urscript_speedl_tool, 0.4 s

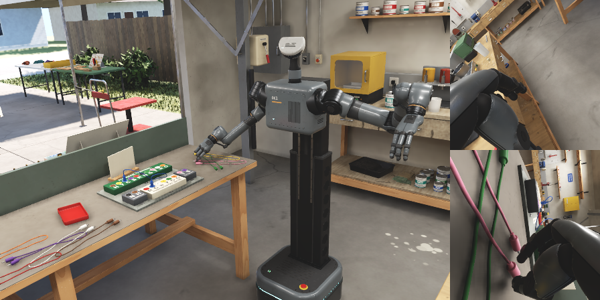R -221 854 2312, -69 72 0, -22 -21 -95, 9, tips 17 29 123, 25 65 125, 6 44 75, -13 40 66. L 615 520 1369, 0 100 0, 67 0 74, 96, tips 17 13 122, 29 -106 123, 6 -107 125, -18 -107 121. Base. Camera 879, -2 33 94, 100 6 0

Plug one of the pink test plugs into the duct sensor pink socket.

speedl(in_tool([0.017, -0.005, 0.019, 0.00, 0.00, 0.00]), a=5) # right
rq_move(231) # right
set_thumb([0.000, 0.000, 0.000]) # right
set_index([0.000, 0.000, 0.000]) # right
set_middle([0.000, 0.000, 0.000]) # right
set_ring([0.000, 0.000, 0.000]) # right
speedl(in_tool([0.000, 0.000, 0.000, 0.00, 0.00, 0.00]), a=5) # left
rq_move(0) # left
set_thumb([0.000, 0.000, 0.000]) # left
set_index([0.000, 0.000, 0.000]) # left
set_middle([0.000, 0.000, 0.000]) # left
set_ring([0.000, 0.000, 0.000]) # left
set_base([0.000, 0.000, 0.000])
